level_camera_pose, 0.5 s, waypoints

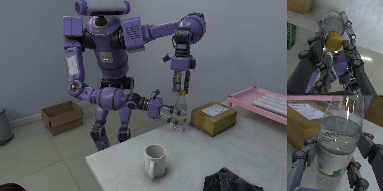R 185 476 838, 96 17 -24, -24 0 -97, 56. L 168 350 844, 0 100 0, -39 0 -92, 29. Camera 569, 0 41 91, 100 0 0
R546619460596517476476500403056 L542587461500600500461500408029

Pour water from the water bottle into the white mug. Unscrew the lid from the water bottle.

R546619460596517476476499403052 L542587458500600500545500411021
